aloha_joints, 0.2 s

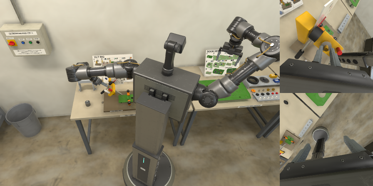R joints -23 147 57 110 -83 52 154, 410 -285 652, 0 0 -100, 0 -100 0, 110. L joints 99 124 -124 97 -57 36 40, 165 572 230, 41 -58 -70, -51 -79 35, 24. Torso joints 917. Base. Camera -748 -230 1341, 63 32 -71, 47 -88 3
[1.729, 2.162, -2.157, 1.699, -1.002, 0.636, 0.699, 0.21, -0.406, 2.558, 0.998, 1.928, -1.452, 0.915, 2.684, 1.00, 0.917, 0.000, 0.000, 0.000]

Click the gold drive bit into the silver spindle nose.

[1.710, 2.160, -2.137, 1.687, -1.011, 0.655, 0.688, 0.21, -0.407, 2.559, 0.997, 1.927, -1.452, 0.915, 2.684, 1.00, 0.917, 0.000, 0.000, 0.000]
